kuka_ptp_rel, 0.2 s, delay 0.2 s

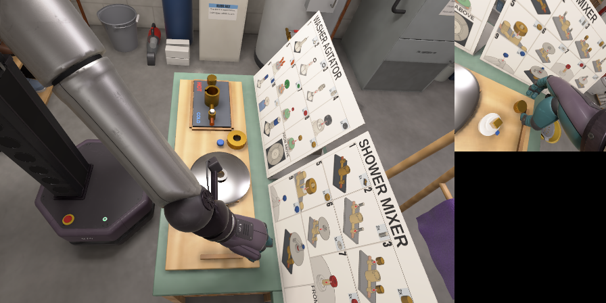R joints 48 92 9 42 43 23 -80, 601 -427 68, 0 0 -100, 99 -14 0, 43, tips 15 18 124, 23 75 125, 6 76 125, -10 40 66, -21 39 60. Torso joints 896. Base. Camera 506 -571 668, 10 53 -84, 100 -4 9

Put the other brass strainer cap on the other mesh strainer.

PTP_REL {A1 -0.20, A2 2.25, A3 -0.06, A4 -2.47, A5 -0.14, A6 0.26, A7 0.11}
GRIP(33.0)
SET_thumb({thumb_x 1.0, thumb_y 8.1, thumb_z -1.0})
SET_index({index_x 0.0, index_y -3.8, index_z 0.0})
SET_middle({middle_x 0.0, middle_y -4.0, middle_z -1.0})
SET_ring({ring_x 0.1, ring_y 0.0, ring_z -1.5})
SET_little({little_x -0.2, little_y 1.0, little_z -2.0})
